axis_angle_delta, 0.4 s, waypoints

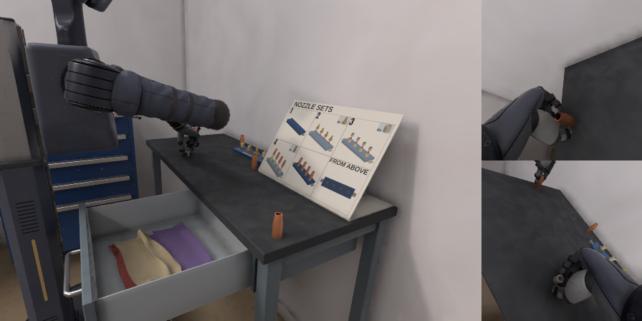R 441 168 817, 0 -1 -100, 92 38 0, 15, tips 16 26 125, 15 68 125, 6 43 74, -10 40 66, -21 39 60. L 624 505 836, 1 0 -100, -91 -41 -1, 20, tips 15 -22 124, 15 -72 125, 7 -43 74, -10 -41 66, -21 -40 59. Base. Camera 4 -938 1147, 52 80 -30, 84 -54 3

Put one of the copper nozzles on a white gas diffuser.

right position: -0.1 0.1 0.0; gripper: 0.6; thumb: -0.1 0.7 0.0; index: 0.0 -0.7 0.0; middle: 0.0 0.0 0.0; ring: 0.0 0.0 0.0; little: 0.1 0.0 0.0
left position: 0.0 0.0 0.0; gripper: 2.0; thumb: 0.0 0.0 0.0; index: 0.0 0.0 0.0; middle: 0.0 0.0 0.0; ring: 0.0 0.0 0.0; little: 0.0 0.0 0.0
base: 0.0 0.0 0.0
